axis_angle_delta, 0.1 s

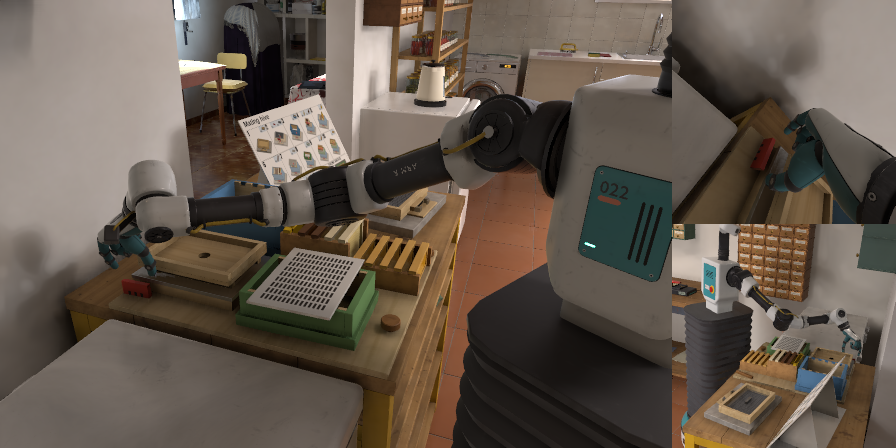R 378 -739 77, -22 -14 -97, 55 -84 0, 48, tips 15 4 124, 15 90 125, 6 43 74, -10 40 66, -21 39 59. Base. Camera 623 176 572, -58 -70 -42, -77 63 1

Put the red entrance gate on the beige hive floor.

position: 0.0 0.0 -0.3; rotation: -0.24 -0.63 -0.74 0.3; gripper: 4.8; thumb: 0.0 0.0 0.0; index: 0.0 0.0 0.0; middle: 0.0 0.0 -0.1; ring: 0.0 0.0 0.0; little: 0.0 0.0 -0.1
base: 0.0 0.0 0.0
